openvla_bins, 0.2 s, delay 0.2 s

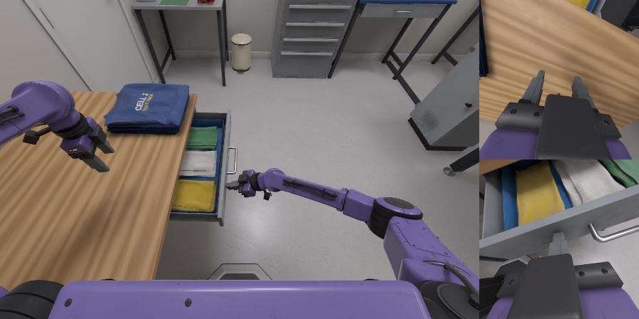R -41 111 804, -79 19 58, 21 -81 55, 0. L -394 -2 568, 0 56 83, 15 82 -55, 56. Base. Head 0 56. Camera 1480, 0 -56 -83

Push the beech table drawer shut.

111 127 129 128 128 128 0 128 128 128 128 128 128 153 128 128 128 128 128
